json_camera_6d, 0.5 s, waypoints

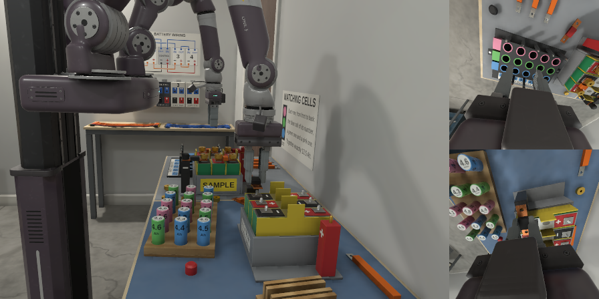R 68 60 720, -4 98 21, 99 1 11, 20. L -48 -108 1279, -3 98 21, 21 22 -95, 46. Base. Camera 349, 3 -98 -21
{"right": {"position": [0.068, 0.060, 0.720], "rotation": [-0.103, -0.218, 0.970, 0.994, 0.015, 0.109], "gripper": 0.020}, "left": {"position": [-0.048, -0.108, 1.279], "rotation": [0.978, -0.016, 0.208, 0.207, 0.216, -0.954], "gripper": 0.046}, "base": [0.000, 0.000, 0.000]}

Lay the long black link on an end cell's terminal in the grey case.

{"right": {"position": [0.068, 0.076, 0.722], "rotation": [-0.102, -0.217, 0.971, 0.994, 0.014, 0.108], "gripper": 0.000}, "left": {"position": [-0.048, -0.108, 1.279], "rotation": [0.978, -0.016, 0.208, 0.207, 0.217, -0.954], "gripper": 0.046}, "base": [0.000, 0.000, 0.000]}
